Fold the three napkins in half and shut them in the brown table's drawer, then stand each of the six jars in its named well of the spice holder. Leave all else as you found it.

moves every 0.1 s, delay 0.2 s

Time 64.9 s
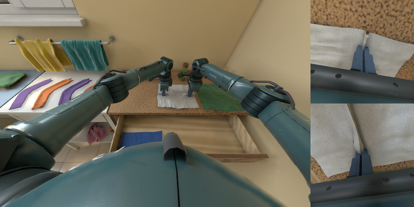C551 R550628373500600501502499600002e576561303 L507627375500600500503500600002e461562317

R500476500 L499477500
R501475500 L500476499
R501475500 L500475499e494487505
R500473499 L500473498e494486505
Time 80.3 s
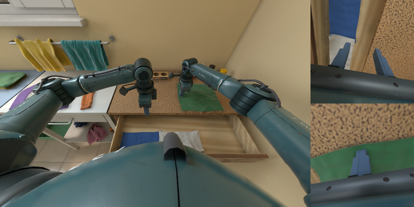C551 R536628373500600501498499600000e568562305 L486608329500600500497500600051e413565312

R475501500
R476501500
R476501499
R475501499
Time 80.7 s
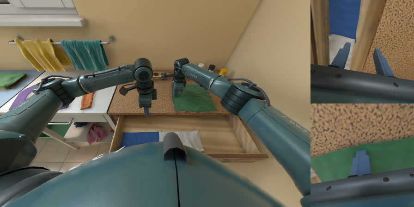C551 R526628372500600501498499600000e560562306 L486608329500600500497500600051e413565313

R475502500
R476502500
R478502499
R480502499
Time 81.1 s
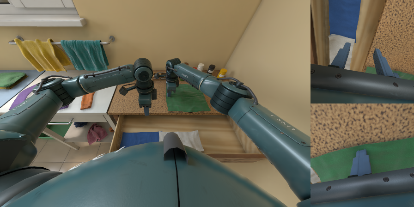C551 R516628372500600501498499600000e552561306 L486608329500600500497500600051e413565313

R485502500
R488502500
R493502500
hold
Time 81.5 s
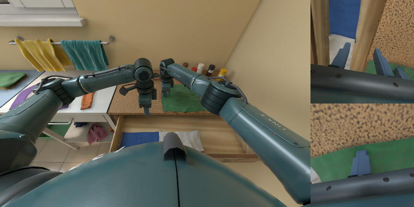C551 R509628372500600501498499600000e544560305 L486608329500600500497500600051e413565313

hold
R499493500 L500500502
R501484500499500500510 L501500503
R507476501500500500507 L502500505
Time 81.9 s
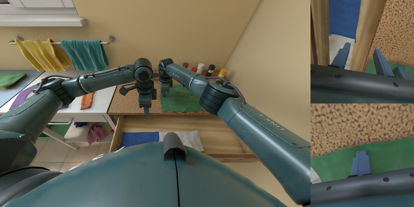C551 R508628371500600501498499600000e542560305 L486608329500600500497500600051e413565313

R512475501500500500512 L503499508
R522476501 L505499514
R529480500500500500513 L507499517
R537483500 L508499520
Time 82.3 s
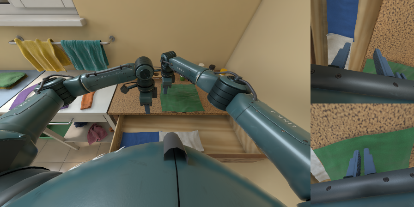C551 R511618372500600501498499600013e548557307 L487607332500600500497500600051e414565313

R541485500500500501508 L509498523
R542488500 L510499525
R539492500499500500506 L511499525
R534495500 L512500525
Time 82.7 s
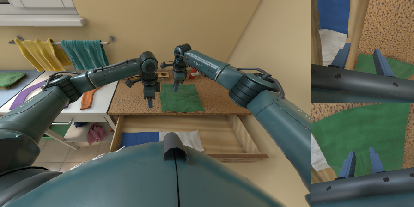C551 R527611372499600502498498600030e564554307 L490607341500600500497500600051e419563315

R529498500500500500505 L514500525
R526500499 L517502525
R525501499500500500505 L520503526
R523500500 L524504527
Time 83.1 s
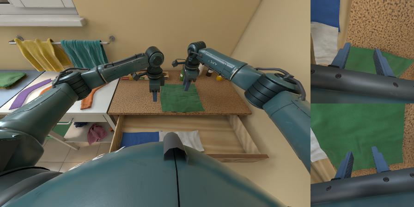C551 R541610372500600501498499600041e574553305 L495607351500600500497500600051e427562318

R521500500500500500504 L526504528
R518500500 L525504526
R515500500 L523504523
R510500500 L518504518
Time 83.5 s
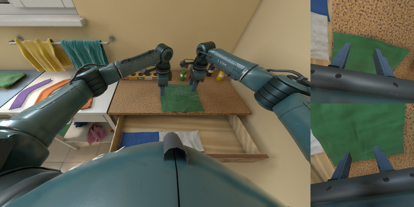C551 R551610372500600501498499600050e581553303 L505609363500600500497500600051e442559320

R507500500 L513503513
R503500500 L507502507
R501500500500500500503
hold
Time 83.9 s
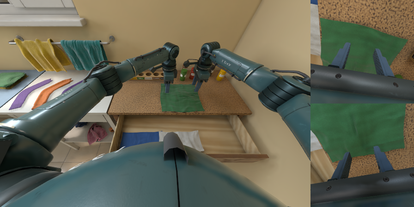C551 R555610372500600501498499600050e583553302 L511610370500600500497500600051e456556319

hold
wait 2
R501505500 L501505501
R502511501 L501511502
R503518501 L502518502
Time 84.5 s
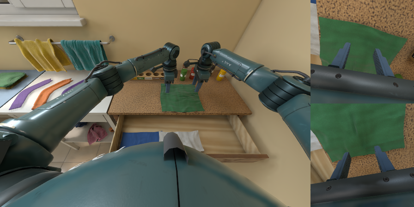C551 R555610372500600501498499600053e583553302 L512610370500600500497500600051e457556319

R503522501 L502522503
R502525501 L501524502
R501525501 L501524501
R500523500 L500521500
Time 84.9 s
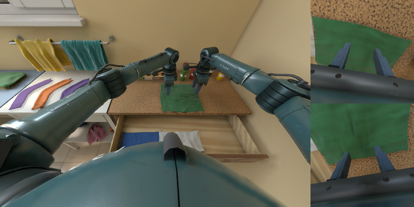C551 R556616372500600501498499600053e583556302 L512617371500600500497500600051e460559318

R500519500 L500518500
R500515500 L500514500
R499510500 L500509500
R500505500 L500504500
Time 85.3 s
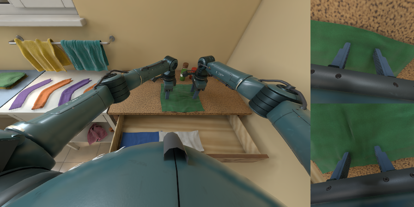C551 R556626373500600501497499600053e580560302 L512626371500600500497500600051e462562316

hold
R500502500500500500497
L500504500
hold
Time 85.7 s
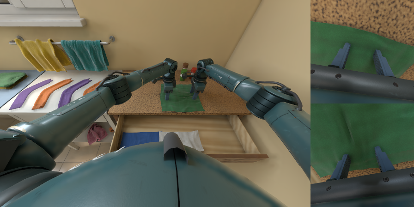C551 R556628373500600501497499600053e579561302 L513628372500600500497500600051e463563316

hold
hold
R500502501500500500497 L500504500500500500496
hold
R500502501500500500497
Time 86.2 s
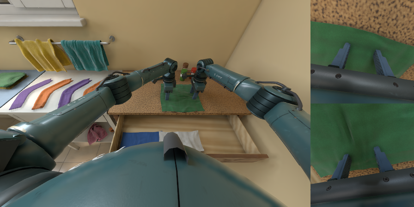C551 R556628373500600501497499600050e579561302 L513628372500600500497500600051e464563316

L500504501500500500497
hold
hold
R500502500500500500497 L499504500500500500496
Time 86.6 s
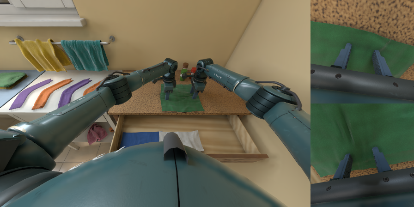C551 R556628373500600501498499600045e579561302 L513628372500600500498500600045e464563316

hold
hold
R501502501
R501502501500500500495 L499504501500500500495
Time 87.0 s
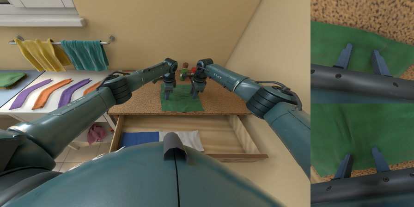C551 R556628373500600501497499600042e579561302 L513628372500600500498500600042e464563316

hold
R500502500500500500497 L500504501500500500497
hold
R500502500500500500497 L499504500500500500496
